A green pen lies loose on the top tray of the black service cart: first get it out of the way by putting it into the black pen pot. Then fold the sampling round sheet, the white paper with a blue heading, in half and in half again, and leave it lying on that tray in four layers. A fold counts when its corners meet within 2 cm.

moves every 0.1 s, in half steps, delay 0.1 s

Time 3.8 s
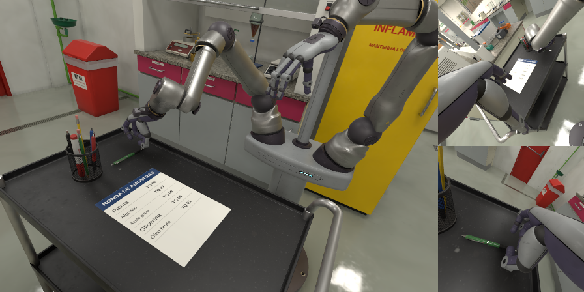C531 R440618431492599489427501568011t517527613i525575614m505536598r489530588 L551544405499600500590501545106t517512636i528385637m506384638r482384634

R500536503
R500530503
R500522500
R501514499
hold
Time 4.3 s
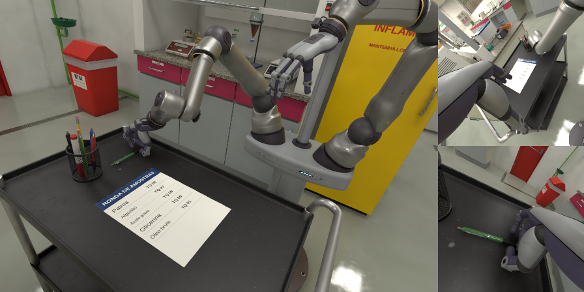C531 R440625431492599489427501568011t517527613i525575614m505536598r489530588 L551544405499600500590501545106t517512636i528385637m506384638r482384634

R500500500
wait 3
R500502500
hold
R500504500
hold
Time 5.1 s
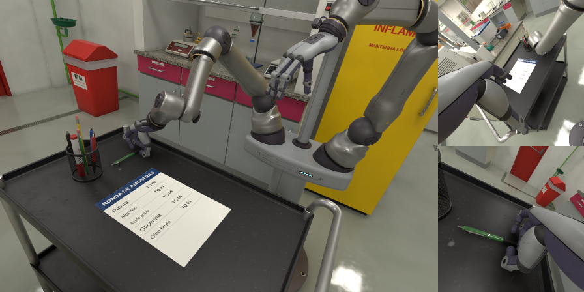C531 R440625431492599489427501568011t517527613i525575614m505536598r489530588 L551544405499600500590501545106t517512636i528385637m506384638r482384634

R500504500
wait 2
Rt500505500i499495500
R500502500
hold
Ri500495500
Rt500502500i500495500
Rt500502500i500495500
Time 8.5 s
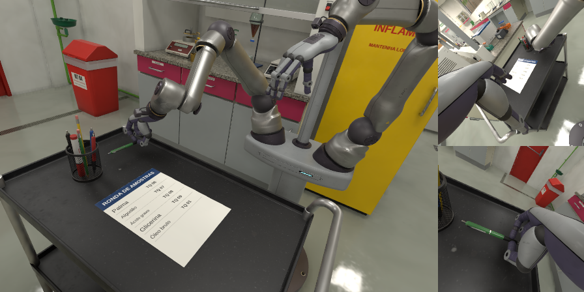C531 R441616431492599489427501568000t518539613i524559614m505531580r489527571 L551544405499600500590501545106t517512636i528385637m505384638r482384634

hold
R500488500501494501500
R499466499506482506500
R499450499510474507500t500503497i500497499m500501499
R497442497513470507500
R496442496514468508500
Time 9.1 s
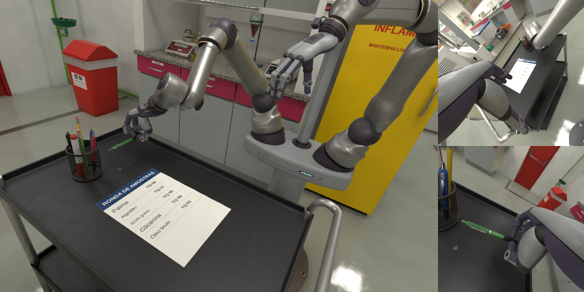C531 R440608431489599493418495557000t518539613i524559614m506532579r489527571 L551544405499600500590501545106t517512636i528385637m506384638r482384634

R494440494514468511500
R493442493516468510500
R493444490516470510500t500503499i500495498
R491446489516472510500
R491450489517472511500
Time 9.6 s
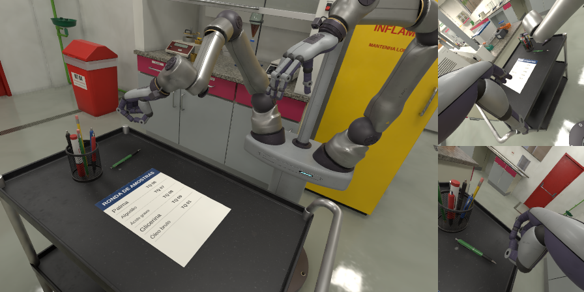C531 R438592429481598503406481528000t518542611i523555613m506532579r489527571 L551544405499600500590501545106t517512636i528385637m505384638r482384634

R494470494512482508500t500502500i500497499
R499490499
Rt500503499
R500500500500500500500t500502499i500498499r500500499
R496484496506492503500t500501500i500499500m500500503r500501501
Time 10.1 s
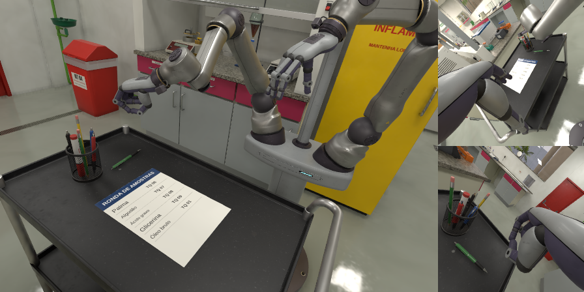C531 R437587429476597508405475517000t517543612i523554613m506532579r489527571 L551544405499600500590501545106t517512636i528385637m506384638r482384634

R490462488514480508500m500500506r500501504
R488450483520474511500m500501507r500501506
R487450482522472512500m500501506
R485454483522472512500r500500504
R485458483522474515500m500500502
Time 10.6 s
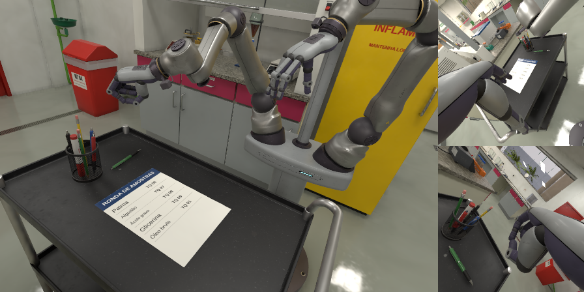C531 R433574425464592518407466489000t517543612i523554614m506533587r489529576 L551544405499600500590501545106t517512636i528385637m505384638r482384634

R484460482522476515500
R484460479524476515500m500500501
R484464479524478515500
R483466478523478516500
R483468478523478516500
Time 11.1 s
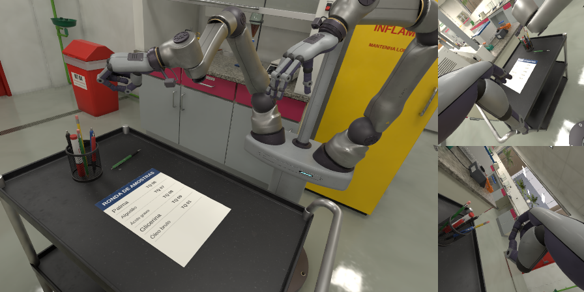C531 R428563420446580527418458461000t517543612i523554614m506533588r489528578 L551544405499600500590501545106t517512636i528385637m505384638r482384634

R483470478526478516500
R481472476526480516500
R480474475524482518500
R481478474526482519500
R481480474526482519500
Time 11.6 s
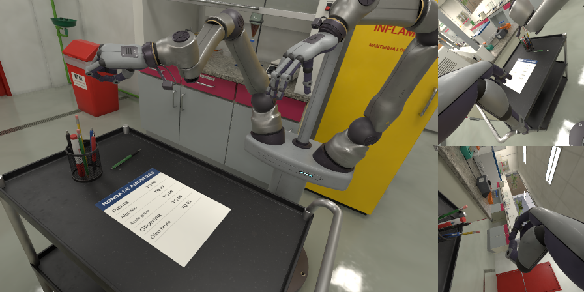C531 R421554412427560534436460434000t517543612i523554614m505533588r489528578 L551544405499600500590501545106t517512636i528385637m506384638r482384634

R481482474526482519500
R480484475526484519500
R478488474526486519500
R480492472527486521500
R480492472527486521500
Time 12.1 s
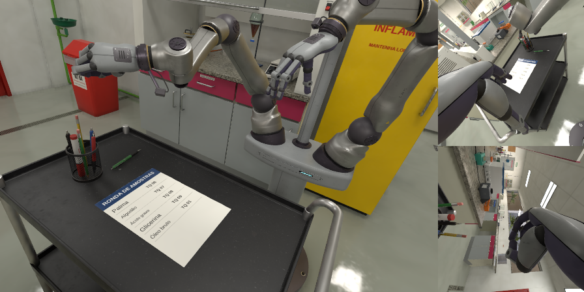C531 R415550405413536535454469417000t517543612i523554614m506533588r489528578 L551544405499600500590501545106t517512636i528385637m505384638r482384634

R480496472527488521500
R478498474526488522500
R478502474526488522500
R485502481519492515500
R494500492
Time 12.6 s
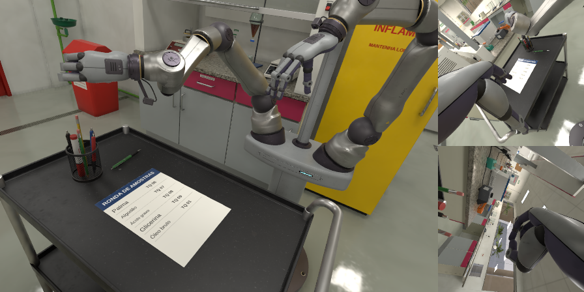C531 R410549398406514532466481408000t517543612i523554614m506533588r489528578 L551544405499600500590501545106t517512636i528385637m505384638r482384634

R499498499501498501500
hold
R501500501
R507500510490504493500t500499500i500502499m500501502r500501502
R516498521480508483500t500493501i501511500m500502506r500501506
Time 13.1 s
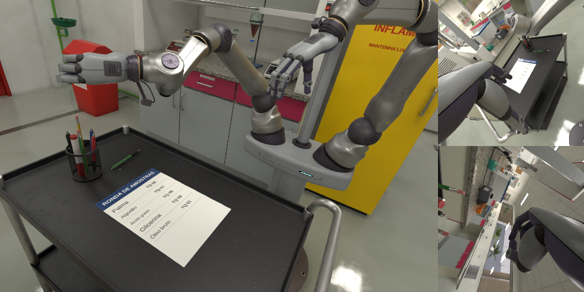C531 R411549400407519532464478409000t517542612i523556614m505533589r489529579 L551544405499600500590501545106t517512636i528385637m506384638r482384634

R522498526475510479500t500488501i502517500m500503509r500502509
R523500528474510478500t500487501i502517501m500503508r500502508
R523504528471512478500i501511500m500502505
R522508526471514478500
R519512526474514478500r500500501
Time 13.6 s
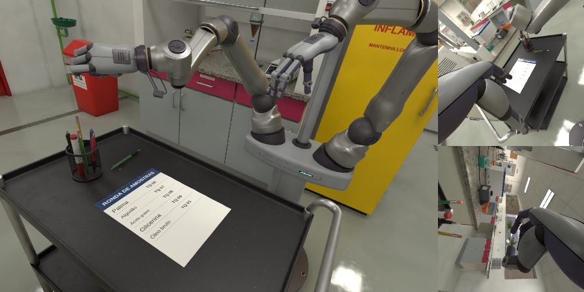C531 R417551407416543534450466420011t517528614i525575614m506537598r489531588 L551544405499600500590501545106t517512636i528385637m505384638r482384634

R519512526473514479500
R520514525473516479500
R520518522474516481500
R519522524474516481500
R517524522474518481500
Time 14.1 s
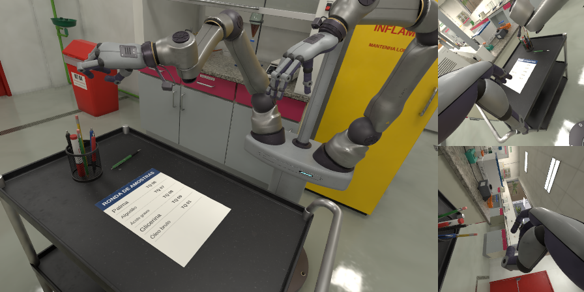C531 R423556414431566531433459439011t517528614i525575614m506537598r489531588 L551544405499600500590501545106t517512636i528385637m506384638r482384634

R517526519476518482500
R517530519476520482500
R516532521476520482500
R516534518476520482500
R515536517476522482500
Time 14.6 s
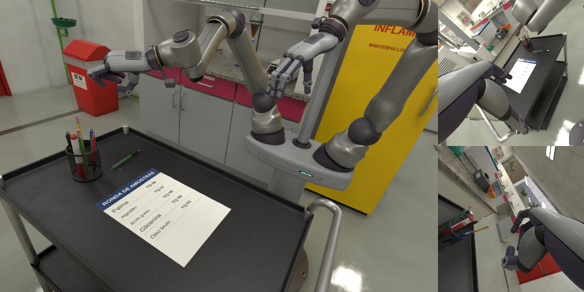C531 R429566419451584523415460465011t517528614i525575614m506537598r489531588 L551544405499600500590501545106t517512636i528385637m506384638r482384634

R515538517477522484500
R513540515478524485500
R513544515477524484500
R513546512478524485500
R512546514478526485500
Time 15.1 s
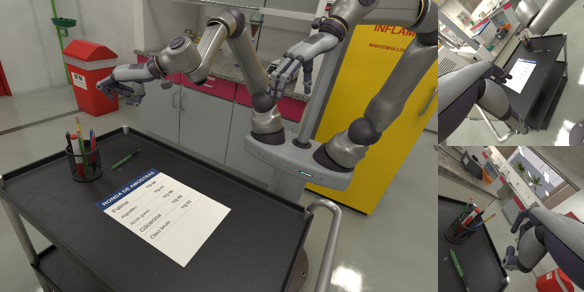C531 R433577423467593513406468491011t517528614i525575614m505537598r489531588 L551544405499600500590501545106t517512636i528385637m505384638r482384634

R510550510480526483500
R509552511481526485500
R510556510481528488500
R509556508481528488500
R507556507483530486500
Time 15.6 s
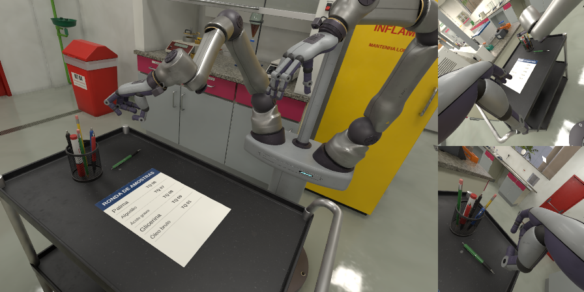C531 R436592425482598502404482521011t517528614i525575614m506537598r489531588 L551544405499600500590501545106t517512636i528385637m506384638r482384634

R506558506484530488500
R504560504484530488500
R504562504484530488500
R503560503487530490500
R501556501488528492500
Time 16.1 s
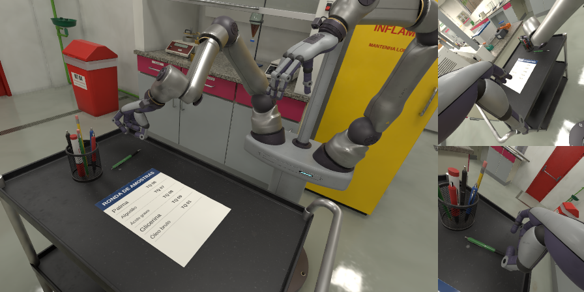C531 R438609426492599491413497549011t517528614i525575614m505537598r489531588 L551544405499600500590501545106t517512636i528385637m505384638r482384634

R501538499491518495500
hold
R500502500
R500500500500500500500
hold
R498502493
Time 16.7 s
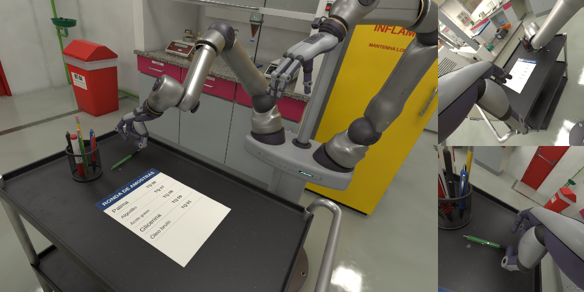C531 R438614426493599488418501557011t517528614i525575614m506537598r489531588 L551544405499600500590501545106t517512636i528385637m505384638r482384634

R494508486
R494508486
hold
hold
R504518501500502500500
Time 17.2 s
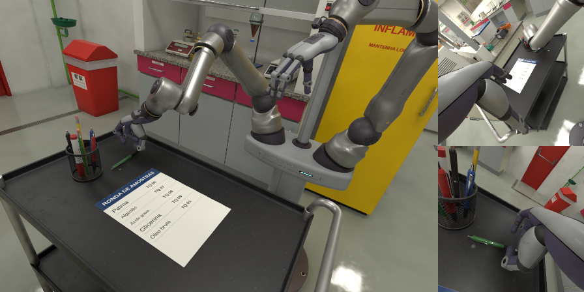C531 R437615423493599488418501557011t517528614i525575614m506537598r489531588 L551544405499600500590501545106t517512636i528385637m506384638r482384634

R509536505
R507542504
R503536503
R500530500
R500522500
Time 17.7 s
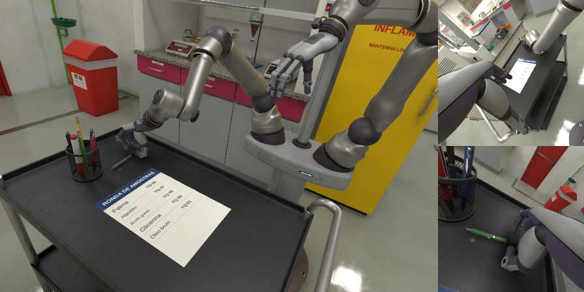C531 R439624424493599488418501557011t517528614i525575614m505537598r489531588 L551544405499600500590501545106t517512636i528385637m505384638r482384634

R500512500
hold
Rt500499500
hold
Rt500503500i500497500
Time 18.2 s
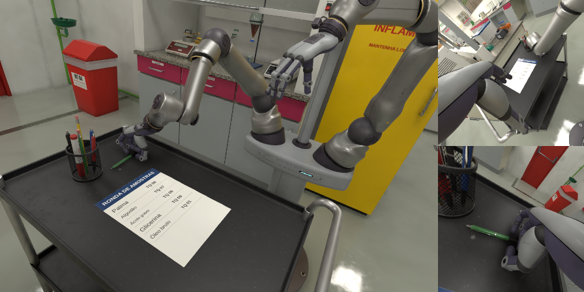C531 R439625424493599488418502557011t517528613i525575614m506537598r489531588 L551544405499600500590501545106t517512636i528385637m506384638r482384634

Rt500505500i500495500
R500502500
Ri500495500
Rt500502500i500495500
Rt500502500
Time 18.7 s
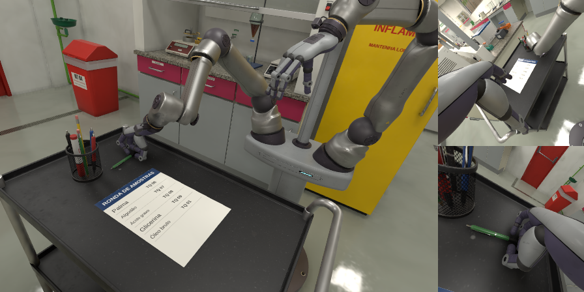C531 R439625424493599488418502557004t517532613i525569614m505537598r489531588 L551544405499600500590501545106t517512636i528385637m506384638r482384634

Rt500502500i500495500
Rt500503500i500496500
Rt500503500i500496500
Rt500504500i500496500
Rt500504500i500496500
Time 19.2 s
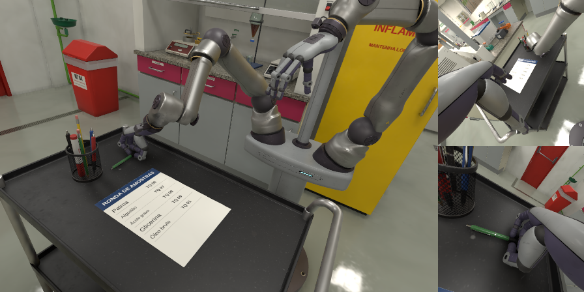C531 R439625424493599488418502557000t517536612i524562614m505537598r489531588 L551544405499600500590501545106t517512636i528385637m506384638r482384634

Ri500496500
Rt500499500i500500501
Rt500501499i500499499m500499498r500499498
Rt501503498i500498497m500498495r500498495
Ri500498498
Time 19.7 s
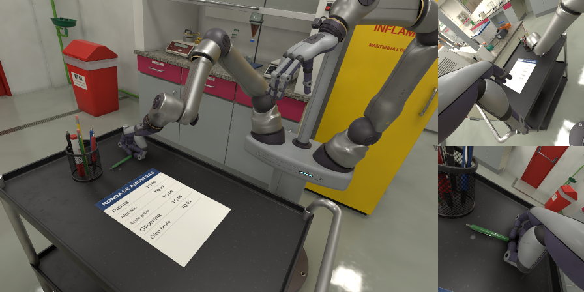C531 R439625424493599488418501557000t517538612i524560614m505536597r489530587 L551544405499600500590501545106t517512636i528385637m505384638r482384634

Rt500503499i500496498m500498495r500499495
Rm500498495r500499495
Rm500498495r500499495
R500500500m500498495r500499495
R500498500m500499495r500499495
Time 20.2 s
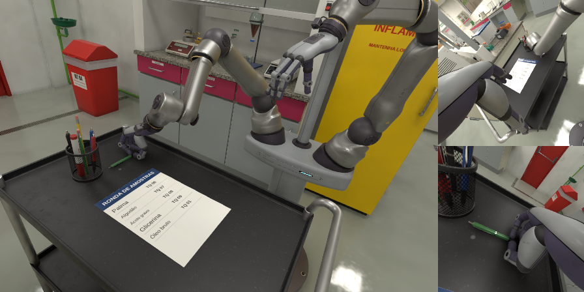C531 R439625424493599488418502557000t518540613i524560613m505533588r489528579 L551544405499600500590501545106t517512636i528385637m505384638r482384634

R500494500m500499495r500499495
R500488500m500499495r500500495
R500482500m500499495r500500496
R500478500
R500476500m500500497r500500498
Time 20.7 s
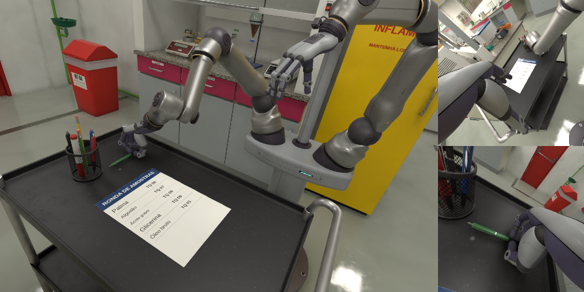C531 R439622424493599488418501557000t517540613i524559613m506531581r489527572 L551544405499600500590501545106t517512636i528385637m506384638r482384634

R500470500
R500468500
R500480500
hold
hold
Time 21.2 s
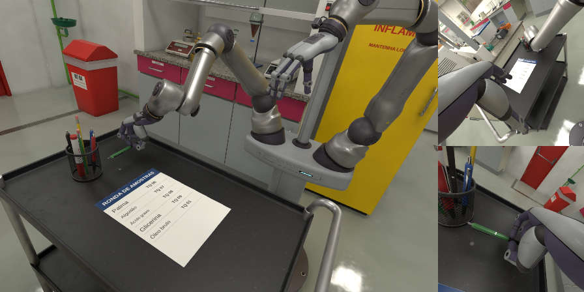C531 R439616424493599488418501557000t517540613i524559613m506531579r489528571 L551544405499600500590501545106t517512636i528385637m505384638r482384634

R500480500504490504500
R499458499509480505500
R499444499512474508500
R496440499514470511500
R494436497517468511500
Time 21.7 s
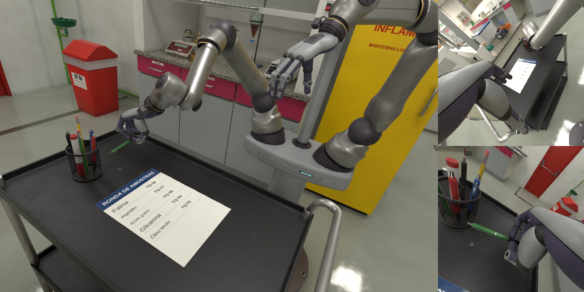C531 R438605424488599494409492541000t517540613i524559613m505531579r489528571 L551544405499600500590501545106t517512636i528385637m506384638r482384634

R496438496517470511500t500502497i500497499m500501499
R494440494517470511500
R493442493519470512500
R491444492519472512500
R491446492519472512500
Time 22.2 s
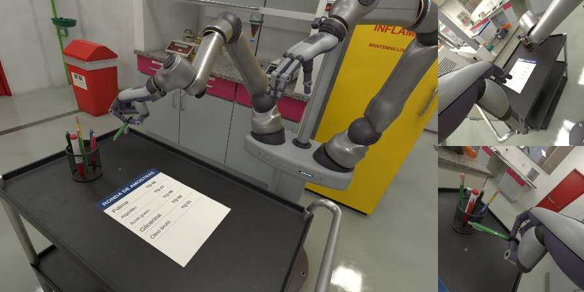C531 R436588423478597507403477511000t518540613i524560614m506532579r489528571 L551544405499600500590501545106t517512636i528385637m505384638r482384634

R490446490520472514500
R490448488522474515500
R488450486522474515500
R487452488522476515500
R487456488522476515500
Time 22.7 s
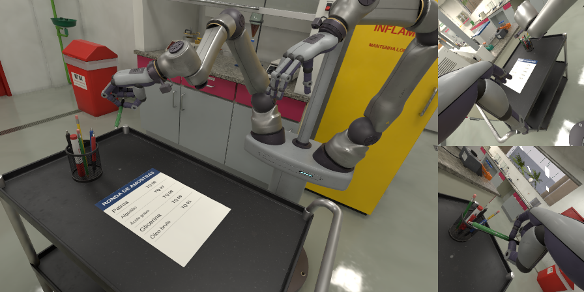C531 R432575420463591518407466483000t518540613i524560614m506532579r489528571 L551544405499600500590501545106t517512636i528385637m506384638r482384634

R487458485523476516500
R485460483523478516500
R484464482523478516500
R484464482524478518500
R484466482524480518500
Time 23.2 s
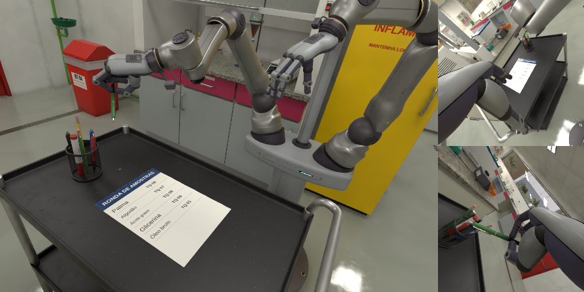C531 R427563416445579527420460455000t518540613i524560614m506532579r489528571 L551544405499600500590501545106t517512636i528385637m505384638r482384634

R484470479524482518500
R481472479526482519500
R481476479526482519500
R483478478526482519500
R481480476526484519500
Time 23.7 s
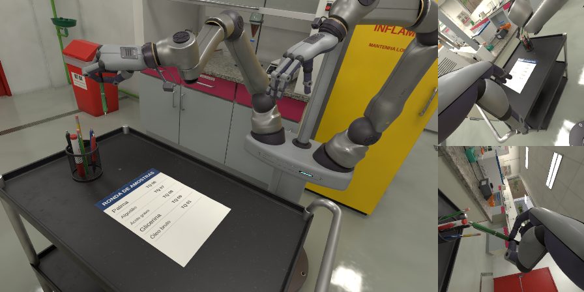C531 R421554410426558533439462431000t518540613i524560614m505532579r489528571 L551544405499600500590501545106t517512636i528385637m506384638r482384634

R480484475527484521500
R478488474527484521500
R480490475526486522500
R478492474526488522500
R478496471526488522500
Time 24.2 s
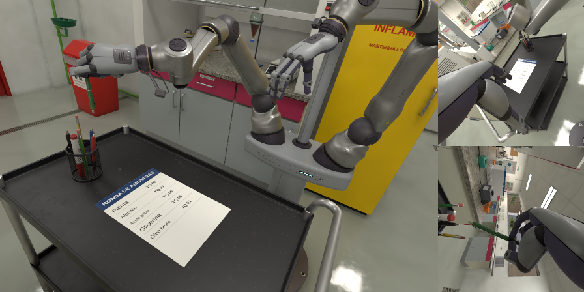C531 R415550403412533534456471415000t518540613i524560614m505532579r489528571 L551544405499600500590501545106t517512636i528385637m505384638r482384634

R477500472527488523500
R480502475526490522500
R488502483516494512500
hold
hold
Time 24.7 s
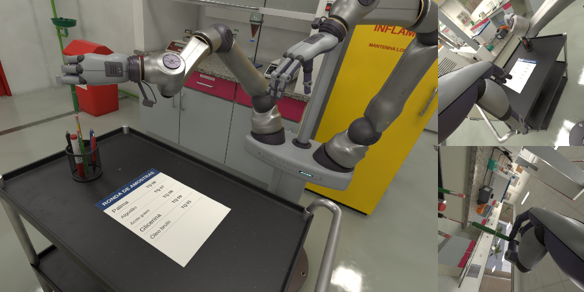C531 R411549398406514532466481408000t518540613i524560614m505532579r489528571 L551544405499600500590501545106t517512636i528385637m505384638r482384634

hold
R500520500506500497500
R499540499511500494500
R499548499510500496500
R500546500
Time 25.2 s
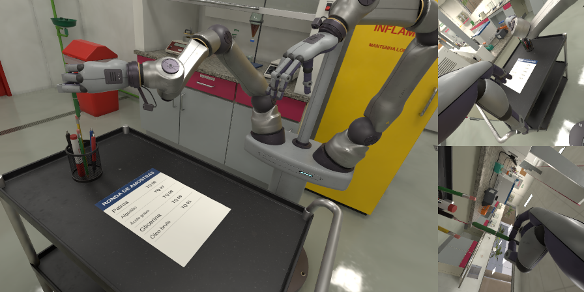C531 R411556398407515533465488407000t518540613i524560614m505532579r489528571 L551544405499600500590501545106t517512636i528385637m506384638r482384634

R500548500
R500548500
R500546500
R500546500
R500548500
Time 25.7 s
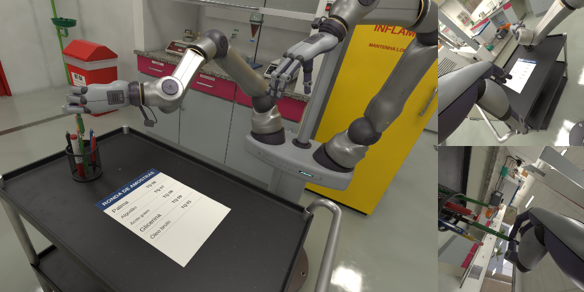C531 R411569398407515533465488407000t518540613i524560614m505532579r489528571 L551544405499600500590501545106t517512636i528385637m505384638r482384634

R500546500
R500546500
R500546500
R500540500
R500532500
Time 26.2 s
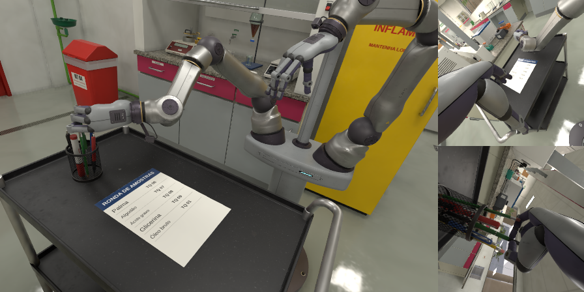C531 R411581398407515533465488407000t518540613i524560614m506532579r489528571 L551544405499600500590501545106t517512636i528385637m506384638r482384634

R500516500
hold
R500500500
hold
hold
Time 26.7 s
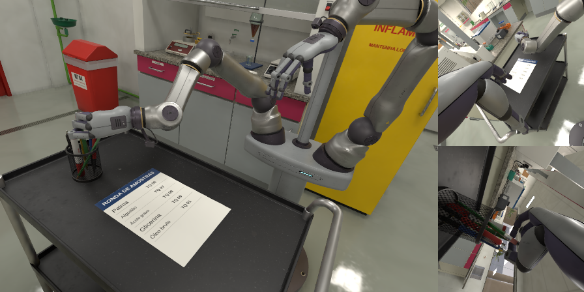C531 R411583398407515533465488407000t518540613i524560614m506532579r489528571 L551544405499600500590501545106t517512636i528385637m505384638r482384634

hold
hold
hold
Rt499502497i500497499
hold
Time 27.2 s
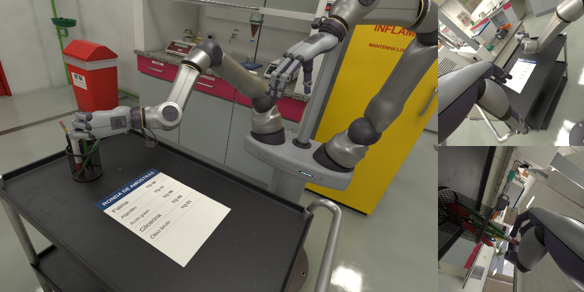C531 R411583398407515533465488407000t517540613i524560614m506532579r489528571 L551544405499600500590501545106t517512636i528385637m506384638r482384634

hold
hold
hold
Rt499502499i500498499
Rt500501500i500499500
